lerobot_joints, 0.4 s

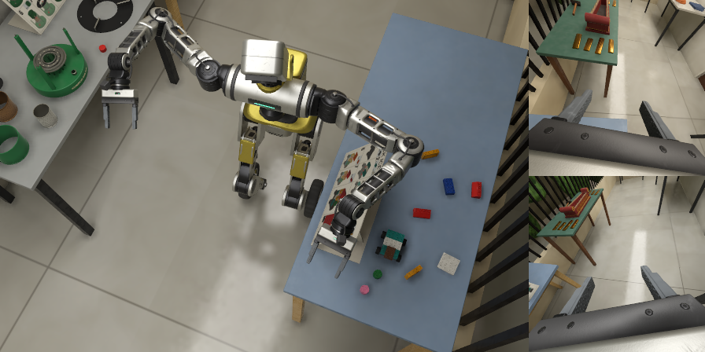R joints 83 124 -58 123 -60 56 -13, 333 -436 413, 79 21 -57, 26 -97 0, 82. L joints 107 71 -96 100 -101 51 24, 577 343 352, 77 -15 -62, -19 -98 0, 84. Torso joints 387. Base. Camera 1003 366 1914, -38 -17 -91, -32 95 -4
{"right_j1.pos": 83.1, "right_j2.pos": 124.1, "right_j3.pos": -57.9, "right_j4.pos": 123.3, "right_j5.pos": -59.8, "right_j6.pos": 55.6, "right_j7.pos": -13.3, "right_grip.pos": 75, "left_j1.pos": 107.4, "left_j2.pos": 70.8, "left_j3.pos": -96.3, "left_j4.pos": 100.0, "left_j5.pos": -101.1, "left_j6.pos": 50.8, "left_j7.pos": 23.6, "left_grip.pos": 76, "t1.pos": 387.3, "forward.pos": 0.0, "left.pos": 0.0, "turn_left.pos": 0.0}

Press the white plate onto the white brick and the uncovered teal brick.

{"right_j1.pos": 83.2, "right_j2.pos": 124.3, "right_j3.pos": -57.9, "right_j4.pos": 123.3, "right_j5.pos": -59.6, "right_j6.pos": 55.7, "right_j7.pos": -13.4, "right_grip.pos": 75, "left_j1.pos": 107.5, "left_j2.pos": 70.9, "left_j3.pos": -96.2, "left_j4.pos": 100.2, "left_j5.pos": -101.1, "left_j6.pos": 50.9, "left_j7.pos": 23.7, "left_grip.pos": 76, "t1.pos": 387.3, "forward.pos": 104.8, "left.pos": 0.0, "turn_left.pos": 0.0}
